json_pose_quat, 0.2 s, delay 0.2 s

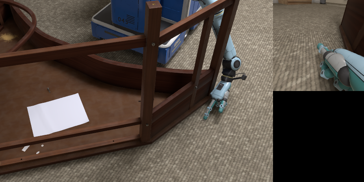R 473 710 7, 13 46 -88, 90 -43 -9, 0, tips 66 124 88, 24 50 75, 6 183 120, -12 45 70, -28 44 65. Camera 1666 823 1287, -60 -34 -72, -51 86 2
{"arm": {"position": [0.473, 0.710, 0.007], "rotation": [0.167, -0.827, -0.505, -0.182], "gripper": 0.000, "thumb": [0.066, 0.124, 0.088], "index": [0.024, 0.050, 0.075], "middle": [0.006, 0.183, 0.120], "ring": [-0.012, 0.045, 0.070], "little": [-0.028, 0.044, 0.065]}}

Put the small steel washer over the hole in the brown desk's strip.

{"arm": {"position": [0.454, 0.717, 0.010], "rotation": [0.167, -0.828, -0.517, -0.138], "middle": [0.005, 0.183, 0.121], "ring": [-0.012, 0.044, 0.070], "little": [-0.028, 0.043, 0.065]}}
